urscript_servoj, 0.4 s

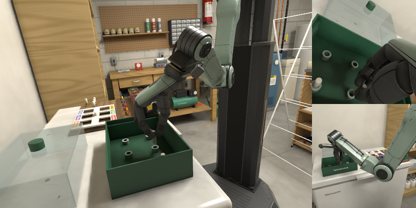R joints -15 15 105 -32 -99 49, 621 46 70, 0 0 -100, 71 -71 0, 2, tips 19 45 149, 30 65 150, 8 67 150, -14 49 73. Torso joints 678. Base. Camera 915 393 297, -63 -71 -30, -73 68 -8
servoj([-0.2628, 0.2664, 1.8377, -0.5540, -1.7231, 0.8567])
rq_move(251)
set_thumb([0.019, 0.045, 0.149])
set_index([0.030, 0.065, 0.150])
set_middle([0.008, 0.067, 0.150])
set_ring([-0.014, 0.049, 0.073])
set_torso([0.678])
set_base([0.000, 0.000, 0.0000])

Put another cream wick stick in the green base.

servoj([-0.2653, 0.2588, 1.8353, -0.5584, -1.7082, 0.8657])
rq_move(255)
set_thumb([0.018, 0.049, 0.147])
set_index([0.030, 0.064, 0.150])
set_middle([0.008, 0.063, 0.148])
set_base([0.000, 0.000, -0.0003])
